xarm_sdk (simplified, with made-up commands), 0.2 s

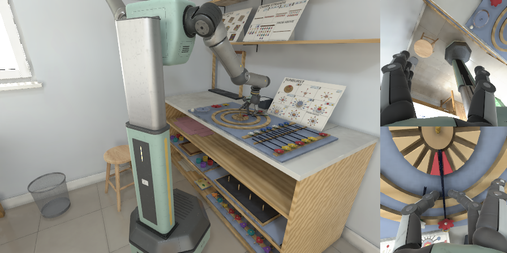R 616 -324 832, 5 10 -99, 49 87 11, 17, tips 0 -18 145, 23 96 135, 0 17 147, -23 95 136. L 411 330 1315, 0 0 -100, 0 -100 0, 126, tips 0 76 145, 23 -74 147, 0 -74 147, -23 -74 147. Base. Camera -792 -690 1308, 78 50 -38, 53 -85 -2
right.set_servo_cartesian([615.7, -324.4, 832.3, 173.6, -0.4, 150.8])
right.set_gripper_position(114)
right.move_thumb(0.0, -18.0, 145.0)
right.move_index(23.0, 95.6, 135.2)
right.move_middle(0.0, 16.6, 146.9)
right.move_ring(-23.0, 94.6, 136.0)
left.set_servo_cartesian([411.0, 330.0, 1315.3, -180.0, 0.1, 0.0])
left.set_gripper_position(850)
left.move_thumb(0.0, 75.7, 144.9)
left.move_index(23.0, -74.0, 146.6)
left.move_middle(0.0, -74.0, 146.6)
left.move_ring(-23.0, -74.0, 146.6)
base.move(0.0, 0.0, 0.0)

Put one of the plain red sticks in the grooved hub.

right.set_servo_cartesian([615.8, -324.5, 832.3, 173.6, -0.4, 150.8])
right.set_gripper_position(120)
right.move_thumb(0.0, -18.3, 144.9)
right.move_index(23.0, 103.6, 128.2)
right.move_middle(0.0, 16.9, 146.9)
right.move_ring(-23.0, 101.6, 130.0)
left.set_servo_cartesian([411.0, 330.0, 1315.3, -179.9, 0.2, 0.0])
base.move(0.2, 0.0, 0.0)
